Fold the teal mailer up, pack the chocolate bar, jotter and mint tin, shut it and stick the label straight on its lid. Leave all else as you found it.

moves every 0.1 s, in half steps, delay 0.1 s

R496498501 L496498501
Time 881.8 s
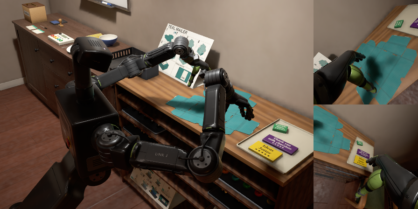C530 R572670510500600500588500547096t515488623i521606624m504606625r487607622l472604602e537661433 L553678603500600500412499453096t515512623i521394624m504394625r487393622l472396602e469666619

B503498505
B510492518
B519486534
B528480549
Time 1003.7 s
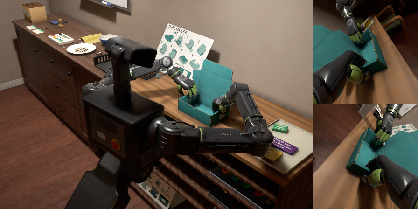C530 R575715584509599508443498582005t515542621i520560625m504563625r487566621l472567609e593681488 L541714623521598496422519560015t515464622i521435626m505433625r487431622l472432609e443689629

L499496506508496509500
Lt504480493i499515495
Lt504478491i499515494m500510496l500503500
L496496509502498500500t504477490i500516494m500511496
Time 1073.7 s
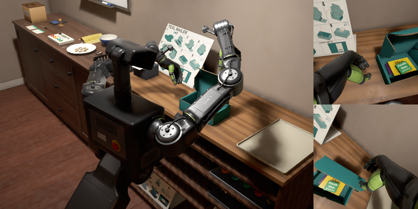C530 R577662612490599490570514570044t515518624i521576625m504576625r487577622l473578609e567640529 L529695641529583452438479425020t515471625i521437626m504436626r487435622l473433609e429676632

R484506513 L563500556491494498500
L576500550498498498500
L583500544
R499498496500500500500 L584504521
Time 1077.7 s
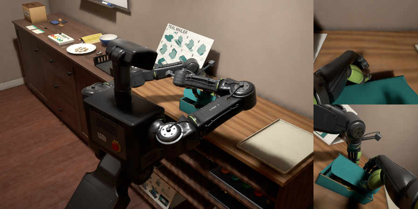C530 R554691596529591530564458564033t515524624i521571625m504572625r487570622l473570609e581649515 L579713624533579448441474423020t515471625i521437626m504436626r487435622l473433609e473681621

Rt500504499
Rt500503499i500499500
Rt500502500
Rt500501500m499500500
hold
Ri499500500 L498496498
hold
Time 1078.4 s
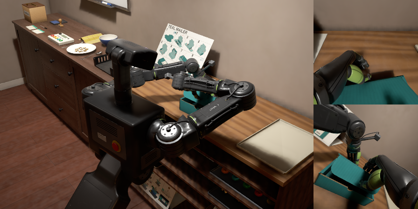C530 R554691597529591530564458564034t515522624i521571625m503572625r487569622l473569609e581649515 L579713624533579448441474423020t515471625i521437626m504436626r487435622l473433609e473681621

Rm501500500 L498498500
L498498500
hold
Ri501500500
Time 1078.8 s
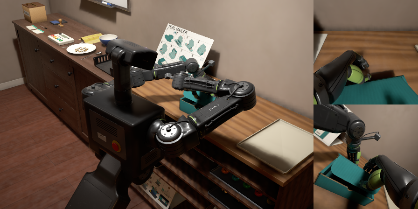C530 R554691596529591530564458564035t515522624i521571625m504572625r487569622l473569609e581649515 L579713624533579448441474423020t515471625i521437626m504436626r487435622l473433609e472681621

R500502500505500495500t500506499i501498500m500499500
R498506498512500487500t500508499i500497500m500498500
R495508495515502485500
R495510495515502483500r500498499e493504516
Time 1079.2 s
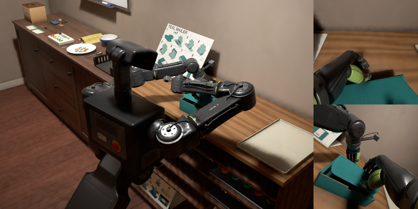C530 R553693596537585537561448560032t515525624i521571626m504572626r487570622l473569609e581650517 L579713625533579448441474423020t515471625i521437626m504436626r487435622l473433609e472681621

R495516495517502482500t501505499m500498499e492506520
R494522491518502480500
R492526491517500482500t500502500i500499500m500499500r500499500
R492524493514500487500t499500500i500501500m500500501r500500501
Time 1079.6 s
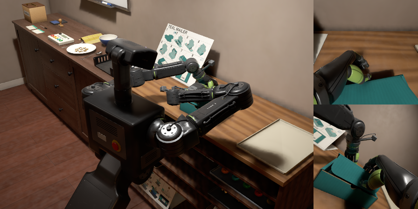C530 R552697595546576546554435553032t515525624i521571626m504571625r487569621l473569609e579653521 L579713625533579448441474423020t515471625i521437626m504436626r487435622l473433609e472680621

R495516495505500495500t500499501i500499500m500498500r500501500l500503500
R500510500491500506500i500497500r500500499
R505506503484500513500t501501500i500495499m500496499r500497499l499498500
R505506503483500516500t501506499i500493499m500495499r500498500
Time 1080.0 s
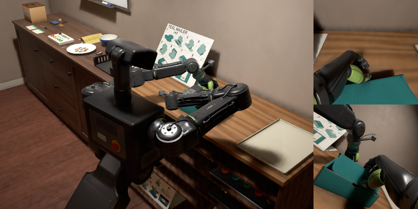C530 R552697595544578544556438555034t515525624i521573626m504574626r487572622l472570609e579654521 L579713624533579448441474423020t515471625i521437626m504436626r487435622l473433609e472680621

R505508503479500519500t501507498m500496499l500497500e507494484
R505512503476500523500e508494482
R504514501473500528500t500504499m500495499r501498500
R504518501471500528500m500495500
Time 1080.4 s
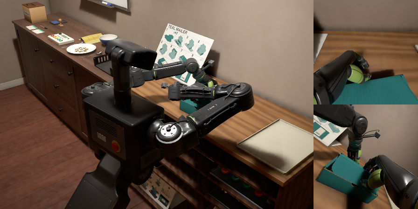C530 R552696595533589533563453562030t515529623i521573626m504575625r487571622l473568609e581652517 L579713624533579448441474423019t515470625i521437626m504436626r487435622l473433609e473680621

R502522500469500529500 Lt500501500
R499528496469500529500
R499534496470500531500t500493502i500497500m500495501r500499500l500505500
R497540495468500531500m500494501 Lt500502500
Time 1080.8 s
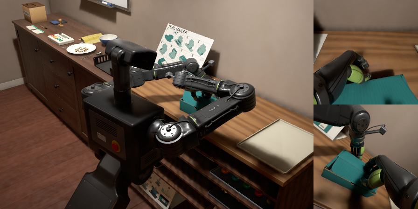C530 R552695595517597518570476567031t515529624i521573626m504576625r488572622l473569609e582651515 L579713624533579448441474423018t515469624i521437626m504436626r487435622l473433609e473680621

R496548493466498532500t500493501i500497500r500500499l500505500e503516504
R494558493464498534500
R494568491467498529500i500495500m500491501 Lt500504500
R500500502500500500500t500498500i500495500r500501500l500501500
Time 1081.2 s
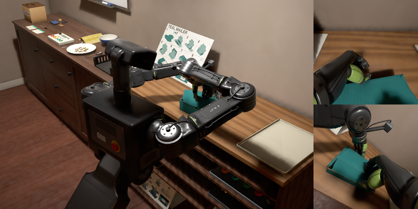C530 R552694595502600505572495570038t515522625i521574625m504576624r488572621l473574609e582651515 L579712624533579449441474423017t515468624i521437626m504436626r487435622l473433609e473680621

hold
Rt500499500i500498500m500493501
Ri500502500m500498500 Lt500499500
hold
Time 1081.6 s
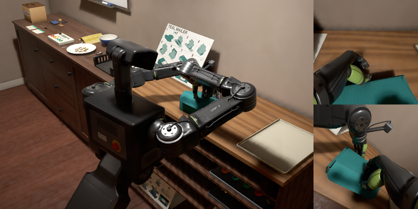C530 R552694596505600507572491569033t515521625i521570626m504568626r488572621l473574609e582650515 L579713625533579448441474423021t515472624i521437626m504436626r487435622l473433609e472680621

R499498496500500500500m500500499
R500498498m500501500
R500498498502500498500t500496500i500504500m500506500r500504500l500504500
R497494496508498488500m500507500
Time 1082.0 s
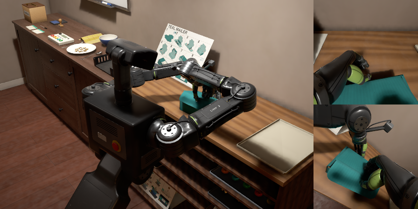C530 R552694595506600507571491569036t515520625i521573626m504570626r488573621l473575609e582650515 L579713625533579448441474423020t515471624i521437626m504436626r487435622l473433609e472680621

R501488496508498488500m500507500
R507476503495500505500m500503500
R512470510483500518500
R513476512483498516500
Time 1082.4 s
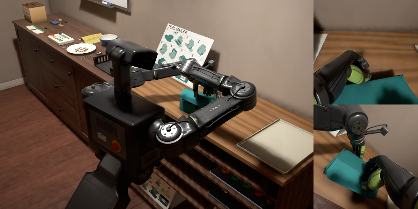C530 R554690596504600504571494570044t515518624i521576626m504576626r488576621l473578609e581649515 L579713624533579448441474423020t515471624i521437626m504436626r487435622l473433609e472680621

R508486511t500501500i500499500m500498500r500499500l500499500
R503496504509500492500
R500502498519502482500t500504500m500499500r500498500l500498500e504496491 L498498498
R499506496521500481500t501509499i500496499m500499499
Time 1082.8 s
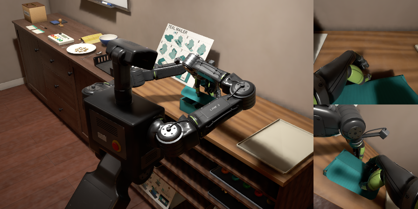C530 R555689597507599507571490570043t515517625i521575626m504575626r488575621l473577609e581648515 L579713625533579448441474423020t515471624i521437626m504436626r487435622l473433609e472680621

R498506498517500484500t501513498i500494499m500498499
R498508498513500485500t501514498i500494499m500497499r500499500
R498508498513500485500t500506499i500499500m500499500r500495500l499495500 Lt499501501
R498508498514500487500t500497501i500503501r500499500l499499500
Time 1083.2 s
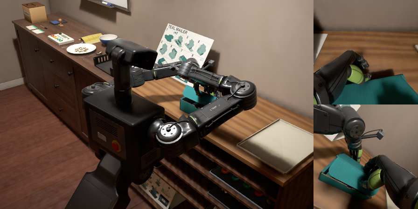C530 R555690597519596519568473568031t515525624i521569624m504572625r488573621l473575609e582648514 L579713625533579448441474423018t516470624i521437626m504436626r487435622l473433609e472680621

R498508498514500487500t500497501i500502501m500499501r500499500l500499500
R498510498513500485500t500498501
R498510498513500485500t501502500m500501500r500495500l500495500
R498510498514500487500m500499500r500499500l500499500e497504507
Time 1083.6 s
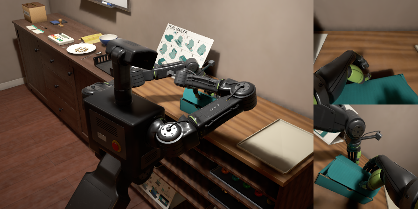C530 R555691597528592528564460565038t514519625i521571625m504572625r488571621l473573609e582650515 L579713625533579448441474423018t515469625i521437626m504436626r487435622l473433609e472680621

R497510496514502487500t501506499i500498500r500495500l500495500e497502507
R497510496515502485500t501510498i500496499m500497499e496506511 Lt499502500
R500508498512500487500t501510498
R500506500507500492500m500499500 Lt499503500
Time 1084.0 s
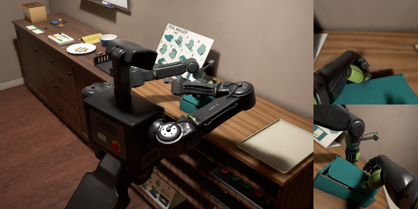C530 R555693597537585537560448560031t514523624i521568625m504570624r488566621l473568609e581650516 L579713625533579448441474423017t515468624i521437626m504436626r487435622l473433609e473680621

Lt499504500
Lt499505500
R502500502t501498501i500503501r500505500l500505500
R502500502500500500500 Lt499506501
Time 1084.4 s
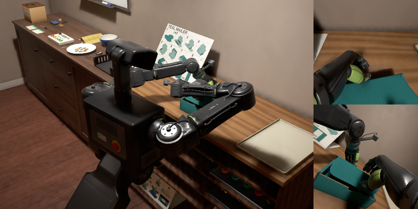C530 R555693597538584538560446560031t514524624i521569625m504570625r488568621l473571609e581650517 L579713625533579448441474423017t515468624i521437626m504436626r487435622l473433609e473680621

R500504500504500497500t501498501m500501500
R497512496509498492500t501500501 Lt499506501
R494518493512498487500 Lt499506501
R494520493513498485500t502503501
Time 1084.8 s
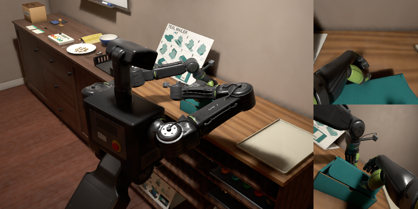C530 R554695597541580543556440558035t514520625i521570625m504571625r488571621l473573609e581652518 L579713625533579448441474423018t515469624i521437626m504436626r487435622l473433609e473680621

R495522495514500487500 Lt499506501
R494524493512500489500t502504500
R495518495505500495500t502506499m500499500
R500508500495500505500t501506499e498500500 Lt499506501
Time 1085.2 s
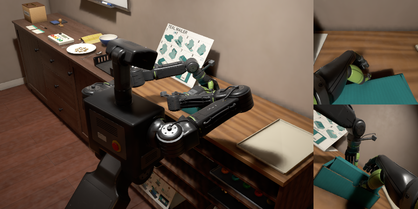C530 R553699595546574549551433553034t515521625i521570625m504570625r488571621l473573609e580656521 L579713625533579448441474423019t515470624i521437626m504436626r487435622l473433609e473680621

R503500505488502511500t501506499i500499500r500499500l500499500e504490491 Lt499506501
R505496505484502513500t501506499
R505496505483500516500i500498500r500494500l500494500 Lt499506501
R505498503480500521500t501509498i500497499m500499499
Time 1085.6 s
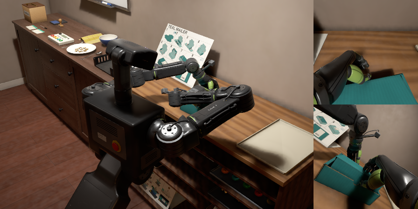C530 R553699596537585538559447561031t515524624i521569625m504570625r488567621l473569609e581654518 L579713625533579448441474423019t515470625i521437626m504436626r487435622l473433609e473680621

R504500501476502523500i500497499
R502500502475500526500m500499500e505492487
R502502500475500526500
R500502498476500523500
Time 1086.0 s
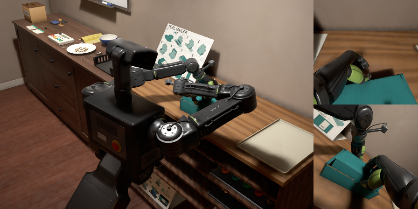C530 R553700595520596521567471569028t515526624i521568625m504569625r488565621l473567609e583652515 L579713625533579448441474423020t515471625i521437626m504436626r487435622l473433609e473680621

R500506498474500524500t500503500i500499500
R498506498475500526500t500499500i499500500m500500499
R498508498477500525500t500497500i500502500m500501499r500502500l500502500 Lt500504500
R498512498476500523500m500501500 Lt500502500
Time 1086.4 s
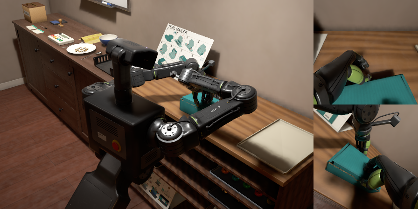C530 R553702595504600505570494572029t515526624i520568625m504569624r488565621l473567609e583653515 L579713625533579448441474423023t514474625i521437626m504436626r487435622l473433609e472680621

R500512498479500519500e497504507
R498512498490500510500 Lt501500500
R498508498i500499500 Lt501499499
hold
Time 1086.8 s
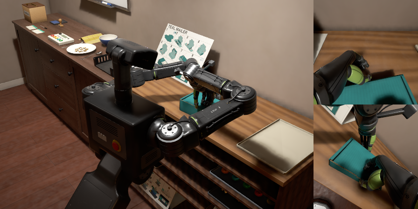C530 R552704595495600496570506572031t515524624i521570625m504570624r488567621l473569609e583654516 L579713625533579448441474423022t515473624i521437626m504436626r487435622l473433609e472680621

Lt500499500
Lt500499500
hold
Ri500499500 Lt500498500
hold
R500490498i500498500m500499500r500499500l500499500 L492484512
R504464497500498500500 L477458537500498500500
R522446499502492500500t500504501i500497501m500497501r500501500l499500500 L463436559500496500500
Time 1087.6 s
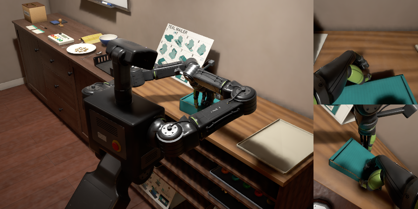C530 R553702594495600495569507572031t515524624i521568625m504570624r488566621l473568609e583653515 L578711627533579448442474423019t515471624i521437626m504436626r487435622l473433609e471679622

R555450499502482498500t501506499i500499500m500500501r500501500l500501500 L458432564
R582460499504474497500t500503500i500498500m500498500r500497500l500496500 L447444558506498501500t500501500i500499499r500499500
R594466499505470497500t500504500i500495500m500495500r500496500 L427466540521494504500
R594468499504470497500i500496501r500496500l500495500e515512472 L410480529531492504500m500499499l500499500e409486533
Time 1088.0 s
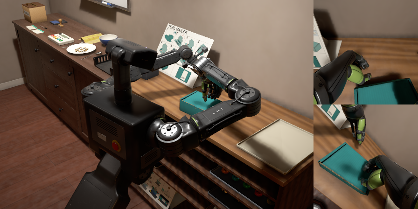C530 R569692595497600497555504583023t515528624i521565625m504567625r488564621l473565609e587654505 L565698642534583456445479419020t515471624i521436625m504436626r487435622l473433609e462673627

R590468500504470497500t500503500i500496500m500495500r500496500l500494500e515510462 L401486527533494503500e403488526
R571474499505476497500t500504500i500494500m500495500r500496500l500495500e510506471 L402488531531494504500i500499501m500499500e410492519
R536486499i500494500m500495500r500496500 L407490534529494504500e419494513
R508496498502498498500t500504500m500495500r500496500 L410490539527494503500e418494507
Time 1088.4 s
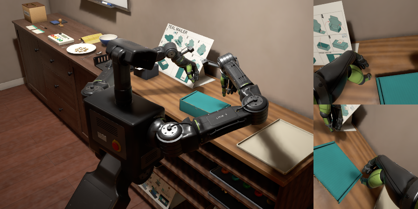C530 R584687595499600499541501591013t515532624i521560626m504561625r488560621l473560609e589655499 L546695648534591477449497414022t515471624i521435625m504435625r487434622l473432609e440671632

Rt500504500 L411490545523496503500e421500502
Rt500504499i500497499r500499500 L414488549521498502500e422506498
Rt500509497i500495498m500498499 L416492550520498500500e423504494
Rt500501500i500499500m500499500 L419492552520498500500
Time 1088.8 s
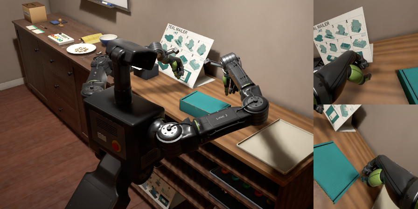C530 R584687595500600500541500591004t516537624i521555625m504557625r488557621l473559609e589655499 L527693660533594495452512413022t515471624i521435626m504435626r487434622l473432609e422671631

Rt500503500i500499500m500499500 L417492552520498500500
Rt500505498i500497499m500498499 L417490552520498500500
Rt500498501i500502500m500501500 L419490552520496500500
L419490552520496500500
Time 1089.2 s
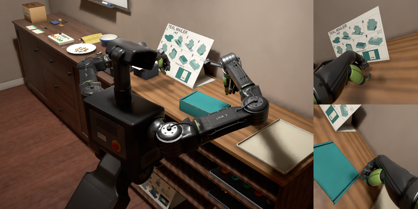C530 R584687595500600500541500591000t515542623i521553625m504555624r488557621l473559609e589655499 L508692673533594510453526416022t515471624i521435626m504435626r487434622l473432609e406673627

L419492552518498500500
L419492552520498500500
L419492552520496500500
L419490552520496498500
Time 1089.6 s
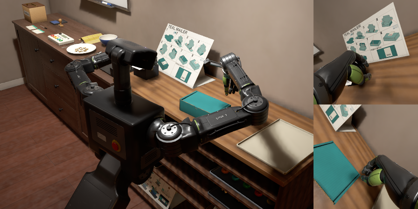C530 R584687596500600500541500591004t515538624i521556625m504557625r488557621l473559609e589655499 L488690687533590527456540420022t515471624i521435626m504435626r487434622l473432609e393674621

L419490552520498498500
L420492545522500497500
L425498532523504495500
L434504516527512492500
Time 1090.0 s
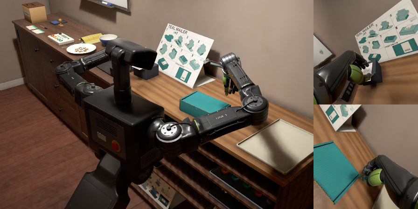C530 R584687596500600499541500591004t515538624i521556625m504557625r488557621l473559609e589655499 L470689698535584542456554428022t515471624i521435626m504435626r487434622l473432609e382674614

L447508499526518488500
L463508487522518489500
L479506486514514491500
L488502490511510494500
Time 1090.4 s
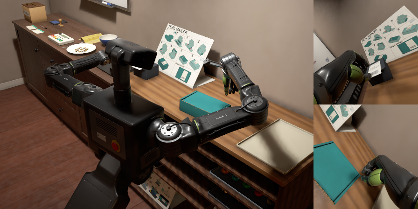C530 R584687595500600500541500591004t515538624i521556625m504557625r488557621l473559609e589655499 L461691697547573550453568444022t515471624i521435626m504435626r487434622l473432609e374672606

L482500500511502494500
L478498503511500494500e491490488
Re498496500 L486498493509506496500e494478491
L497502486506510499500
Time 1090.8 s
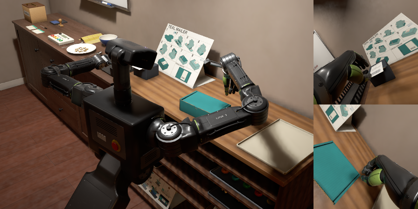C530 R584687596500600500541500591004t515538624i521556625m504557625r488557621l473559609e589655499 L457691698550568554454574450022t515471624i521435626m504435626r487434622l473432609e372670603

L505502487502508500500
hold
hold
L500498498
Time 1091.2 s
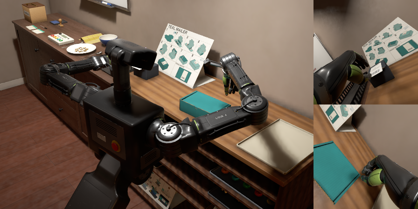C530 R584687596500600500541500591004t515538624i521556625m504557625r488557621l473559609e589655499 L458692697553567553453575453022t515471624i521435626m504435626r487434622l473432609e372668603

hold
L499500496
L497504496504500497500
L497508496507500492500
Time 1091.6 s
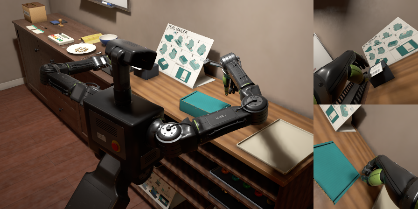C530 R584687596500600499541500591004t515538624i521556625m504557625r488557621l473559609e589655499 L458692697553566553453575453022t515471624i521435626m504435626r487434622l473432609e372669603

Re500500502 L502508498507500492500e498524500
L504510497507500492500
L504508497509500492500
L502514498509500492500
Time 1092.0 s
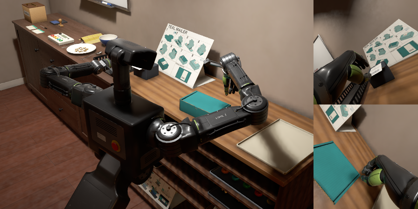C530 R584687596500600499541500591004t515538624i521556625m504557625r488557621l473559609e589655499 L458694697557560556457580457022t515471624i521435626m504435626r487434622l473432609e372673603

L502520502515498485500
L504530507520498479500
L509536514522498479500
L519536521519500482500
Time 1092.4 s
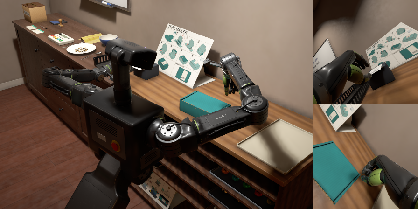C530 R584687595500600500541500591004t515538624i521556625m504557625r488557621l473559609e589655499 L459701699563543565470590470022t515471624i521435626m504435626r487434622l473432609e376675608

L525524523514500487500
L530510524507500492500
L528502525504498497500
L523498522
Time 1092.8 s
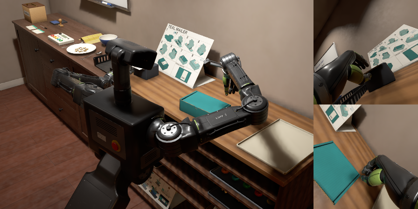C530 R584687596500600499541500591004t515538624i521556625m504557625r488557621l473559609e589655499 L465705705566534567476594476022t515471624i521435626m504435626r487434622l473432609e385679615

L513496512500500500500
L504496501
hold
Lt500495500i500506500m500505500r500506500l500505500
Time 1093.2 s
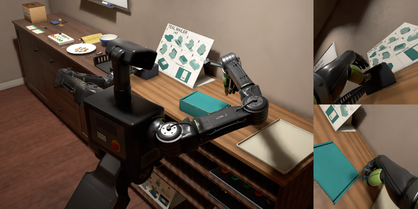C530 R584687596500600499541500591004t515538624i521556625m504557625r488557621l473559609e589655499 L467705707566534567476594476022t515471624i521435626m504435626r487434622l473432609e387680617

hold
Lt500495500i500507500m500506500r500506500l500505500
Lt500496500i500507500m500506500r500506500l500505500
Lt500496500i500507500m500506500r500506500l500505500
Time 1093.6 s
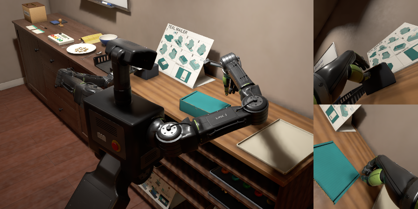C530 R584687596500600499541500591004t515538624i521556625m504557625r488557621l473559609e589655499 L467705707566534567476594476007t515465624i521444626m504443626r487443622l473440609e387680617

Lt500496500i500507499m500506499r500506500l500505500
Lt500496500m500506499r500505499l500505500
Lt500496500i500502499m500504500l500505500
Lt500498500i500502499m500501500r500503500l500505500
